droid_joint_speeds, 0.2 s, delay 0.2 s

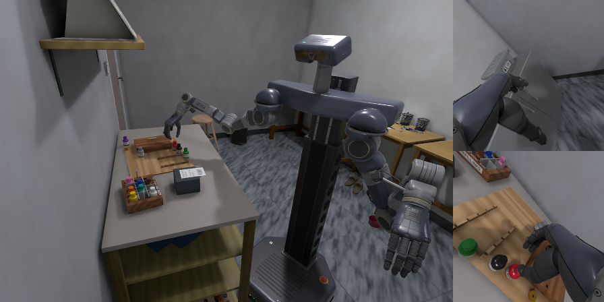R joints 95 69 -33 43 66 -90 -62, 255 -745 109, 1 0 -100, 100 -9 1, 32, tips 15 23 124, 24 71 126, 7 71 125, -10 40 66, -21 39 59. L joints 99 37 -42 128 56 -99 -5, 341 418 172, 20 4 -98, -96 -17 -20, 96, tips 15 12 123, 21 -106 124, 4 -106 125, -13 -107 122, -28 -104 102. Torso joints 520. Base. Camera 975 439 680, -63 -64 -44, -72 69 3

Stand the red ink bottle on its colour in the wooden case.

[-0.01, 0.02, -0.01, -0.06, -0.02, 0.02, -0.06, 0.66, 0.000, 0.000, 0.000, 0.000, 0.000, 0.000, 0.000, 0.000, 0.000, 0.000, 0.000, 0.000, 0.000, 0.000, 0.000, 0.00, 0.00, 0.00, 0.00, 0.00, 0.00, 0.00, 0.00, 0.000, 0.000, 0.000, 0.000, 0.000, 0.000, 0.000, 0.000, 0.000, 0.000, 0.000, 0.000, 0.000, 0.000, 0.000, 0.000, 0.000, 0.000, 0.00]
